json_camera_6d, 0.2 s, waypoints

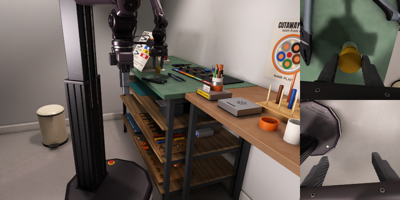R -87 -44 699, -1 94 35, 25 34 -90, 75. L 52 -213 1348, -1 94 35, -95 10 -31, 40. Base. Camera 1187, 2 -94 -35
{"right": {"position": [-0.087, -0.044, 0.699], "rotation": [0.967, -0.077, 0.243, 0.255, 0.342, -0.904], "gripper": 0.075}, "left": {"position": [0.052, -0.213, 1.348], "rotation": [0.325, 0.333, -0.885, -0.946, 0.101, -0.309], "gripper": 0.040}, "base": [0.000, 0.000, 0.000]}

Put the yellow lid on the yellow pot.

{"right": {"position": [-0.087, -0.044, 0.699], "rotation": [0.970, -0.065, 0.232, 0.240, 0.345, -0.907], "gripper": 0.075}, "left": {"position": [0.052, -0.212, 1.348], "rotation": [0.333, 0.333, -0.882, -0.943, 0.102, -0.318], "gripper": 0.048}, "base": [0.000, 0.000, -0.001]}
